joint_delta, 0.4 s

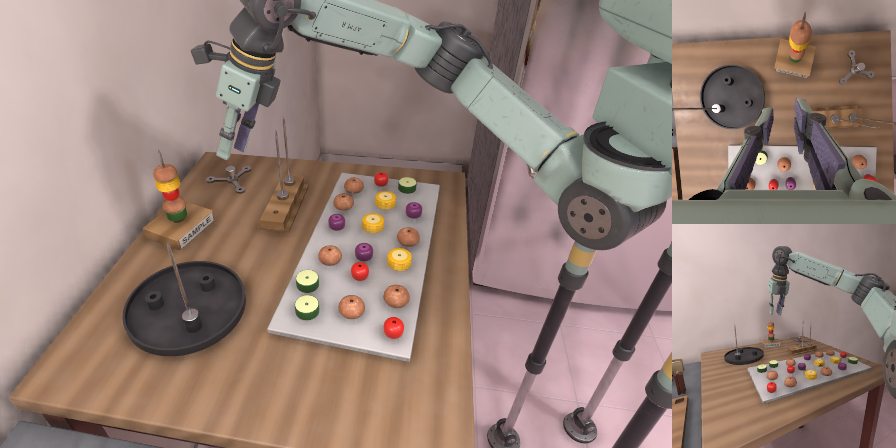R joints 67 110 -68 85 -88 98 47, 781 -218 238, 34 -16 -93, -42 -91 0, 27. Torso joints 614. Base. Camera 730 498 613, -13 -77 -62, -98 18 -2

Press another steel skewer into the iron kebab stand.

R608485526498506506421500 B500500500
